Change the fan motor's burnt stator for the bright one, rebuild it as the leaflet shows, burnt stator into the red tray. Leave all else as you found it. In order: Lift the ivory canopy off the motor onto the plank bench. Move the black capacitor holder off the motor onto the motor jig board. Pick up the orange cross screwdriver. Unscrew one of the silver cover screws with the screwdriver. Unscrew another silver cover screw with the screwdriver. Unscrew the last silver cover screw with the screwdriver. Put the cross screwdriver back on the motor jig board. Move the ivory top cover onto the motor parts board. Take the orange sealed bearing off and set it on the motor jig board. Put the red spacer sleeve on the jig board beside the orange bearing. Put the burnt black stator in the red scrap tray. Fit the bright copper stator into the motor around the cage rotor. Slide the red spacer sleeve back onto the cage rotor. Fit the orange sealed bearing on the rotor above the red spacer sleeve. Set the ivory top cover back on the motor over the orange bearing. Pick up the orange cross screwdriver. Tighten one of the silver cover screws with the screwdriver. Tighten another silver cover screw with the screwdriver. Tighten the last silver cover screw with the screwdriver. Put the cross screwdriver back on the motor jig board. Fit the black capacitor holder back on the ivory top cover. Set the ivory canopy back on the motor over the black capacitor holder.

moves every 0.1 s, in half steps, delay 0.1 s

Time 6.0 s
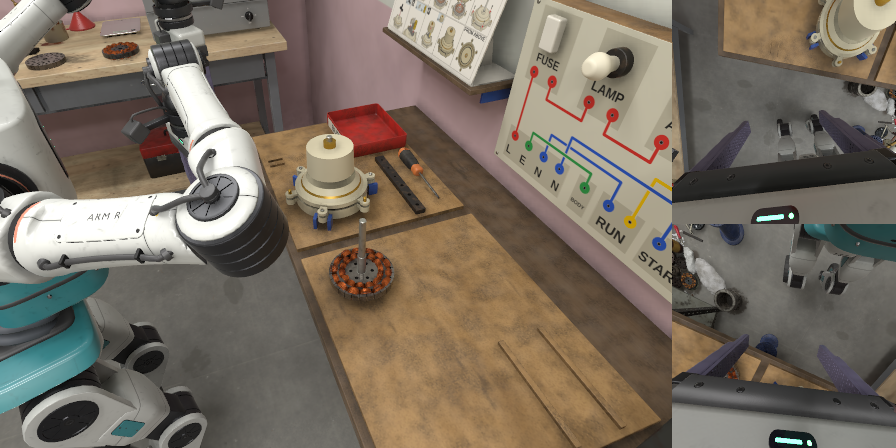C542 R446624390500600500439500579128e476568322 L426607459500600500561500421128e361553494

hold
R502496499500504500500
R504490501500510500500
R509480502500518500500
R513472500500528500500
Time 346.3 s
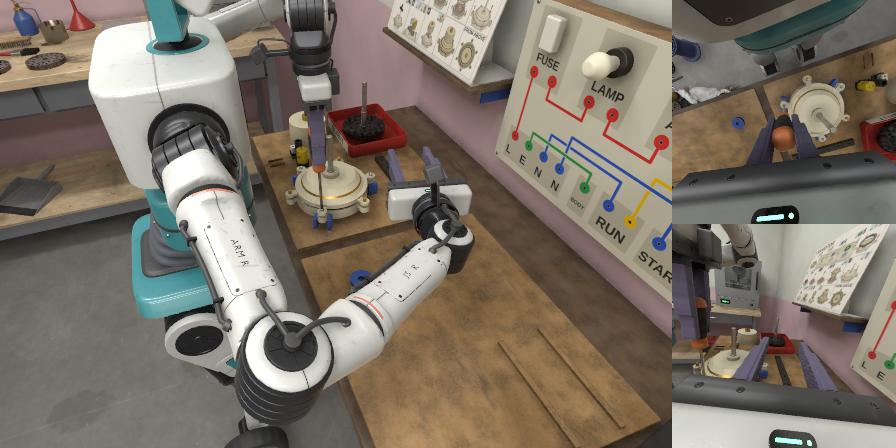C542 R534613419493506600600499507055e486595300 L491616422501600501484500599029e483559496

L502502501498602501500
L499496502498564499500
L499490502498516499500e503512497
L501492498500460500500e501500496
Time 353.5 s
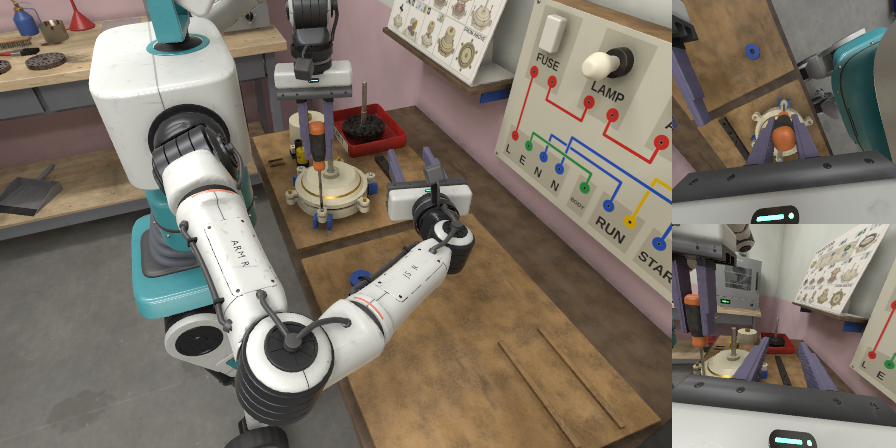C542 R534613419493506600600500507055e486595300 L491615422500600500401500486029e477546496

L499500498500394500500e479466494
L499500502498394501500
L500498500500394500500e476464490
L500500500500394500500
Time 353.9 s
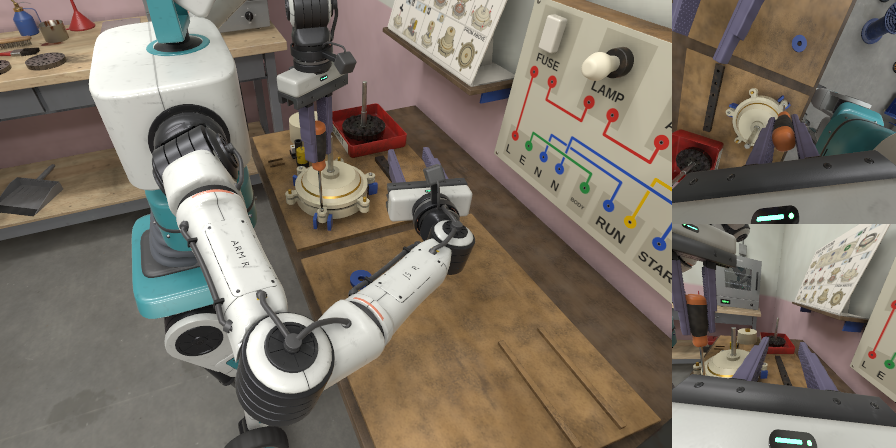C542 R534613419493506600600500507055e486595300 L491615422500600500434500425029e473539495

L500500500500394500500e472462483
L500500500500394500500
L499498498500394500500e469464480
L501498502498394501500
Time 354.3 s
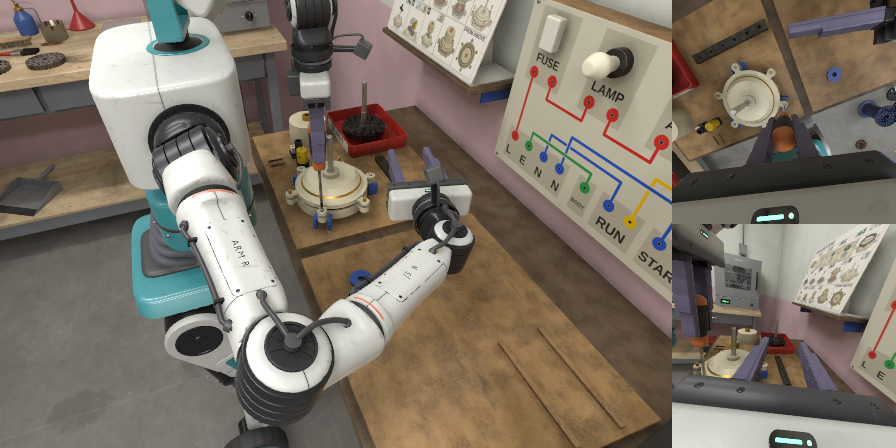C542 R534613419493506600600500507055e486595300 L491615422500600501508500400029e467530491

L502498499500394500500e467466479
L500500500500394500500e475474480
L498502499499400498500e491490492
L500508500500438500500
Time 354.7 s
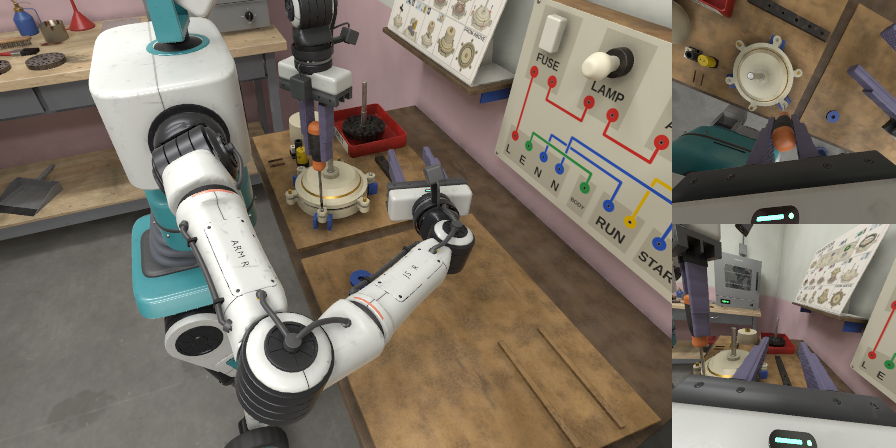C542 R534613419493506600600499507055e486595300 L491615422500600500583500445029e460524486

L500512500500486500500
L500508500500542500500
L498506501500586500500
L498506501500604500500e533536526
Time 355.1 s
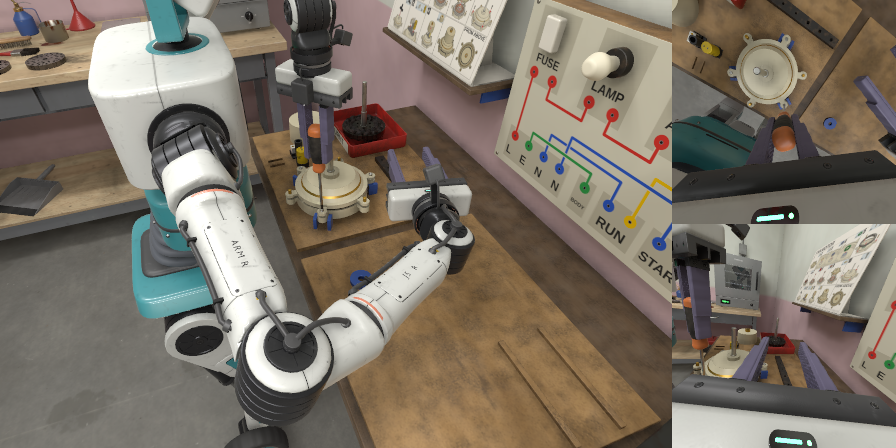C542 R534613419493506600600499507055e486595300 L491616422501600500581500441029e462525487

L500506500501608502500
L500506500501610502500e531540520
L503506503499608502500
L503506503499608502500e528540519
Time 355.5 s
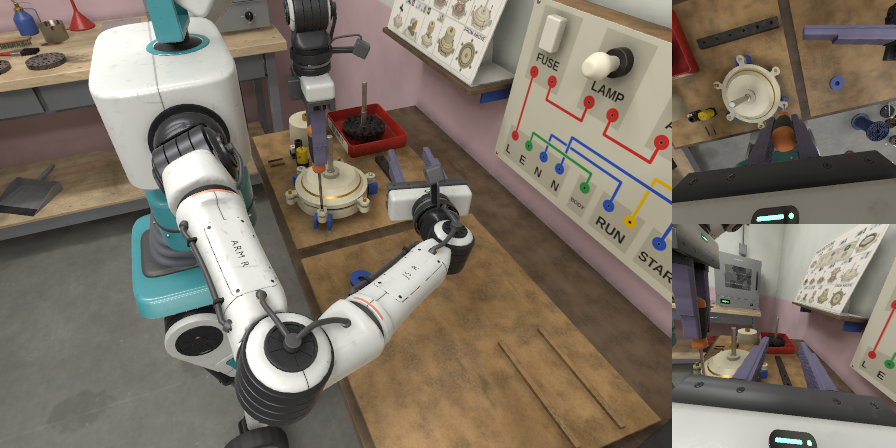C542 R534613419493506600600500507055e486595300 L491616422501600501524500403029e469533492

L499506502500610500500
L499506498502610499500
L499504498502608499500e523536506
L502504499501608502500
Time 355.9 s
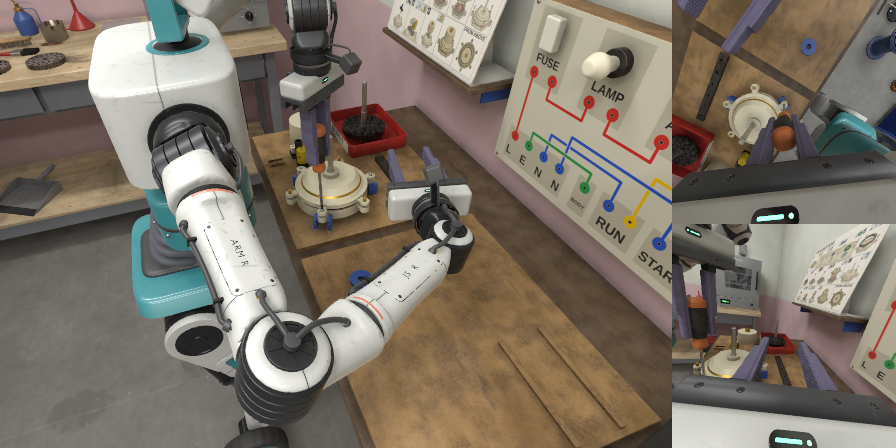C542 R534613419493506600600499507055e486595300 L491616422500600500438501421029e474541495

L501504504498608501500e517536509
L500504500500608500500
L500504500500610500500e515532502
L501504502500610500500e511520501
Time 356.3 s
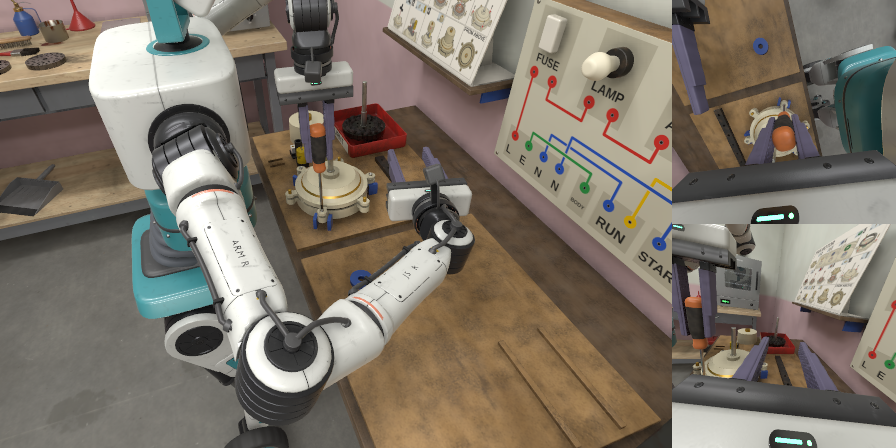C542 R534613419493506600600500507055e486595300 L491616422500600500401500490029e478548496

L500504500500608500500
L500504500500608500500e512526499
L500504500500610500500
L500504500500610500500
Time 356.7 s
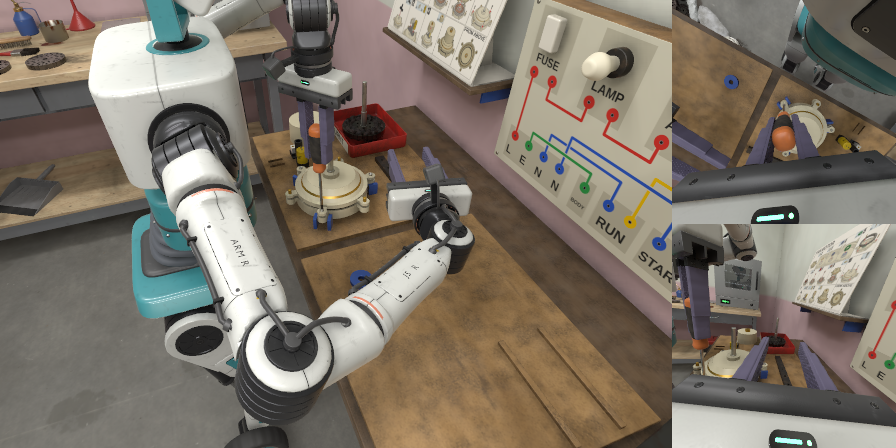C542 R534613419493506600600500507055e486595300 L491616422500600500424500565029e480553496

L500504500500608500500e510528499
L500504500500608500500
L500504500500608500500
L500504500500610500500e508526500
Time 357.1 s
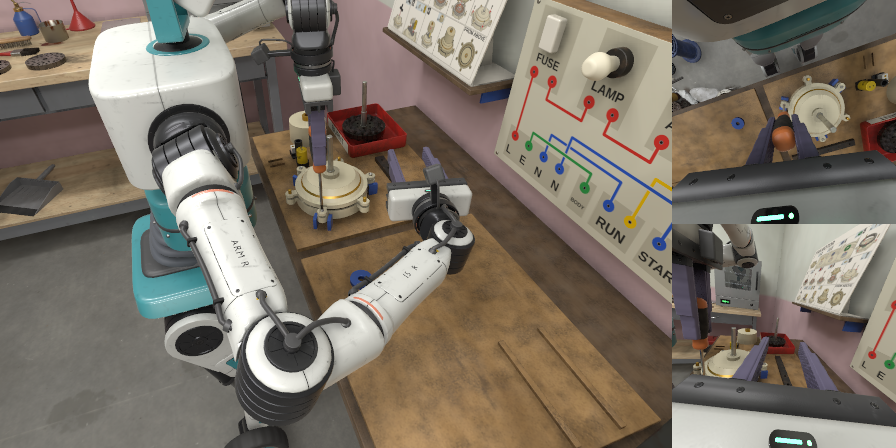C542 R534613419493506600600500507055e486595300 L491616422500600500494500600029e483559496

L500504500500602500500
L500504500500564500500
hold
hold
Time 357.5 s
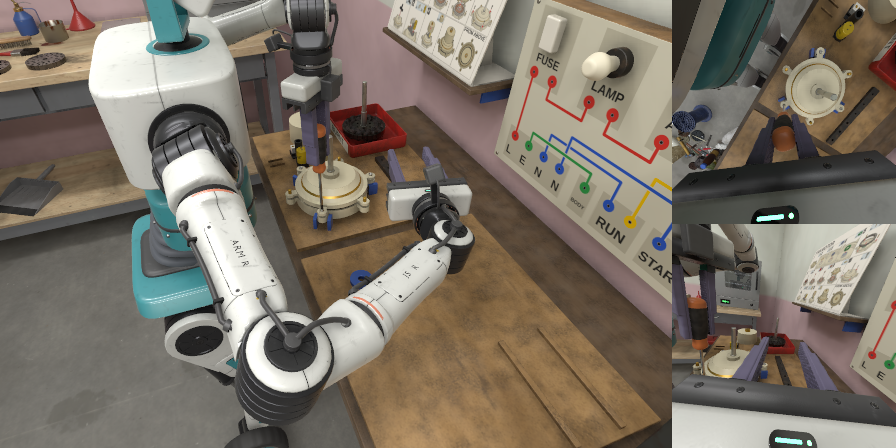C542 R534613419493506600600499507055e486595300 L491616422500600500550499587029e484563495

hold
L501498502498502501500e497492503
L501494502498496501500e492476507
L500492500500458500500e488464503
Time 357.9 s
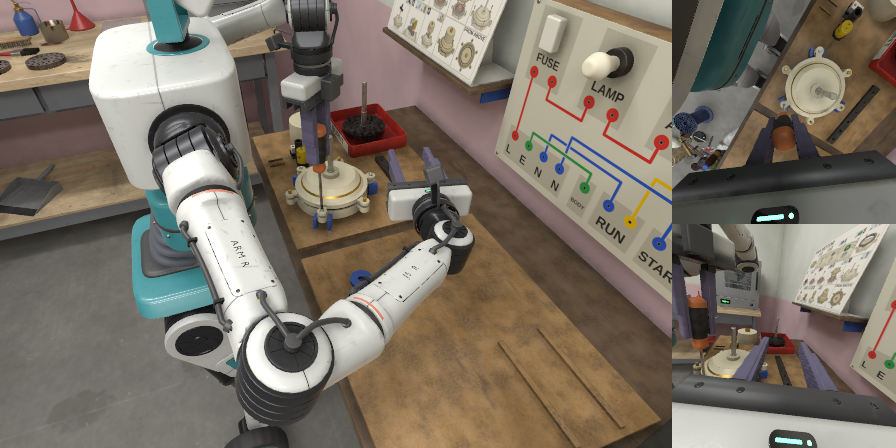C542 R534613419493506600600500507055e486595300 L491616422500600500550500587029e484563495

L500496500500416500500e488462501
L500498500500396500500
L500500500500394500500e488472501
L502500499500394500500
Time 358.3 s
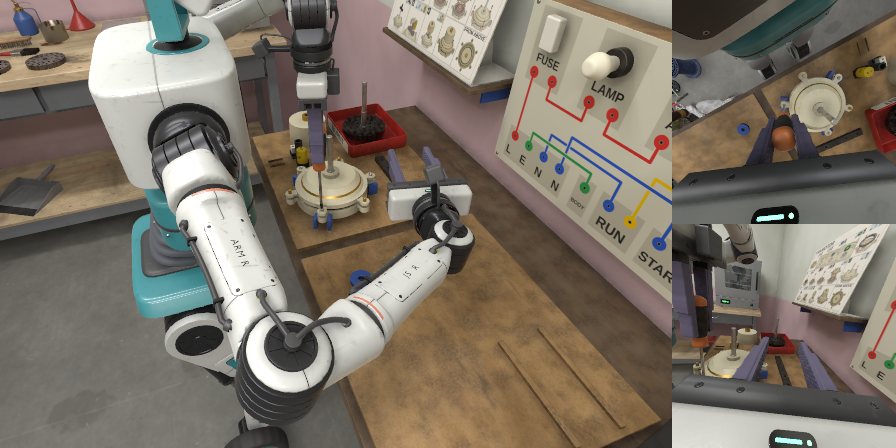C542 R534613419493506600600500507055e486595300 L491615422500600500490500600029e481555496

L502498499500394500500e486470502
L500498500500394500500
L500500500500394500500
L499500502498394501500
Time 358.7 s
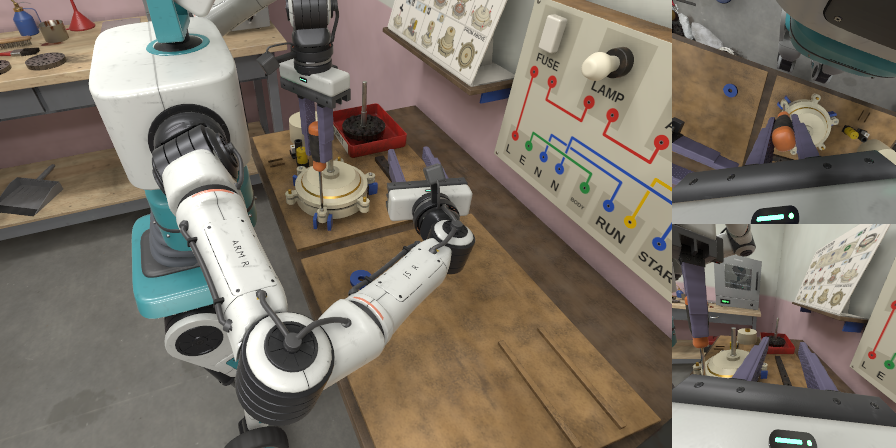C542 R534613419493506600600500507055e486595300 L491615422500600500428500569029e479549496

L500500500500394500500
L502500499501394502500
L502500499501394502500e481466493
L500498500500394500500
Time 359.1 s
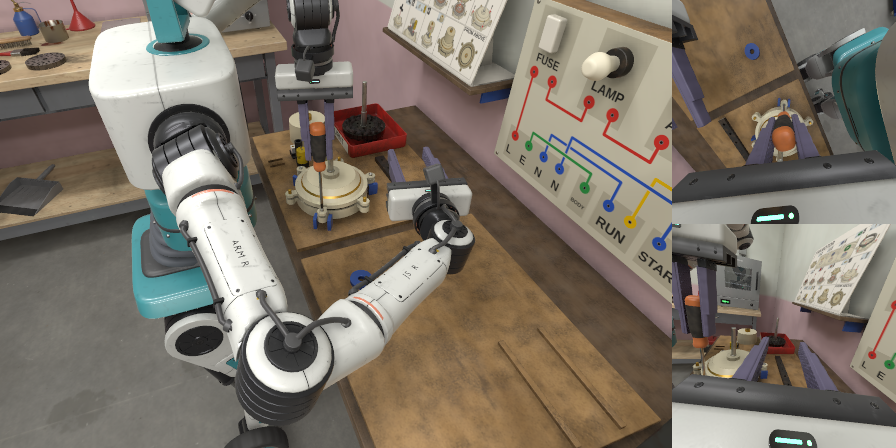C542 R534613419493506600600500507055e486595300 L491615422499600500401499486029e476544495

L501498502500394500500
L498500501500394500500e476464490
L500500500500394500500
L498500501500394500500e472462483
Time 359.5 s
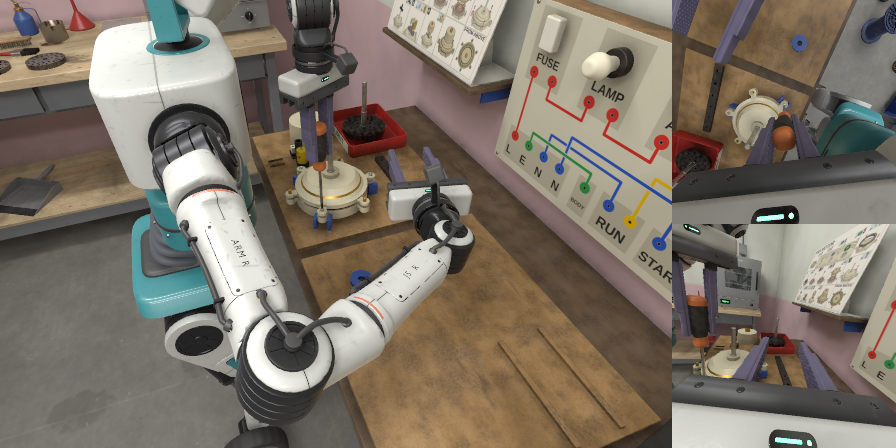C542 R534613419493506600600500507055e486595300 L491615422500600500441500419029e471536494

L498500501500394500500
L500498500500394500500e469464480
L500500500500394500500
L500500500500394500500e467466474
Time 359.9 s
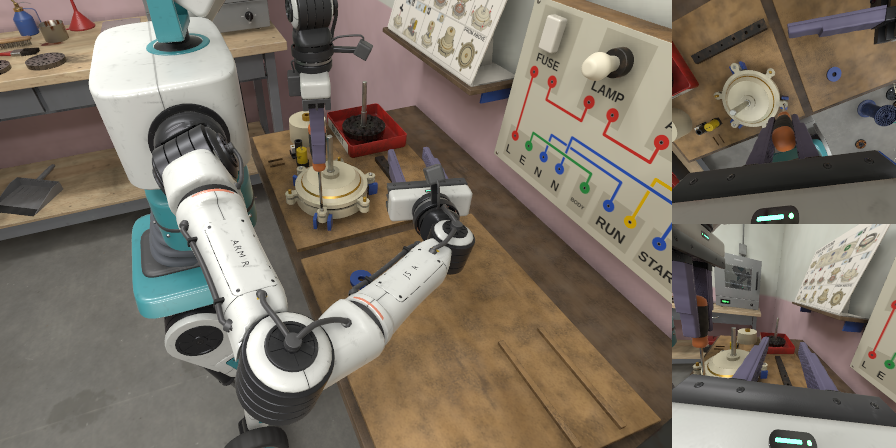C542 R534613419493506600600500507055e486595300 L491615422500600500518500402029e465528490

L500500500500394500500e481482485
L500498500500394500500e494494495
L499500498500402500500e500498500
L500506500500438500500
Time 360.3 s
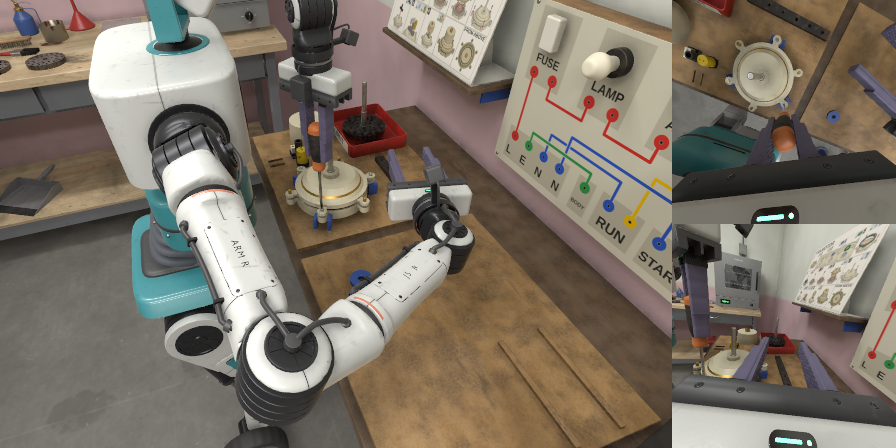C542 R534613419493506600600500507055e486595300 L491615422500600500583500444029e460524487

L500512500500486500500
L500510500500542500500
L500508500500586500500
L501508502498604501500e533538528
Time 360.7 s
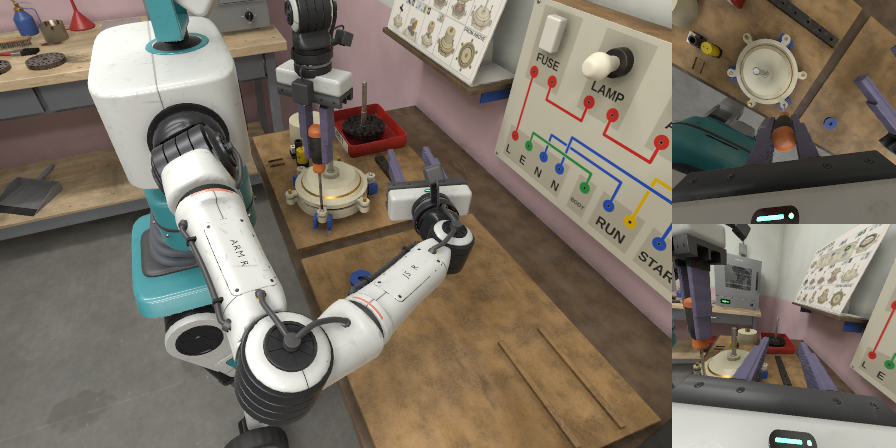C542 R534613419493506600600499507055e486595300 L491616422500600501581500441029e462525487

L499508502498608501500e530538524
L500508500500608500500e531540522
L500508500500610500500e532542518
L502508499501610502500e530542516
